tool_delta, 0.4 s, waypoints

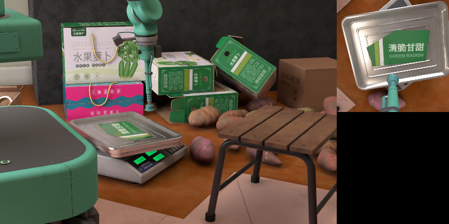R -53 465 1679, 5 100 6, -53 -3 84, 40. Camera 641, 0 27 96, 100 -1 0

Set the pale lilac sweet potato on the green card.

R373428501495480500500
